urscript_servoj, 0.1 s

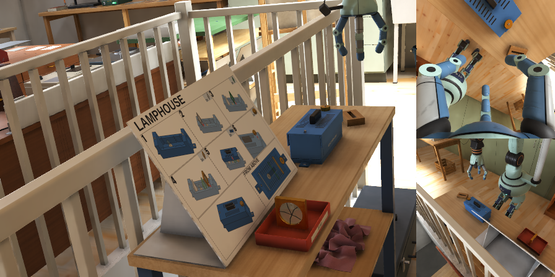R joints -1 -4 109 0 65 78, 370 7 234, -1 0 -100, 23 -97 -1, 79, tips 0 -48 147, 41 24 147, -41 24 147. Torso joints 188. Base. Camera 12 1350 521, 50 -80 -33, -87 -48 -13
servoj([-0.0164, -0.0674, 1.8988, 0.0014, 1.1327, 1.3570])
rq_move(113)
set_thumb([0.000, -0.048, 0.147])
set_index([0.041, 0.024, 0.147])
set_middle([-0.041, 0.024, 0.147])
set_torso([0.188])
set_base([0.000, 0.000, 0.0000])

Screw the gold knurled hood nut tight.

halt
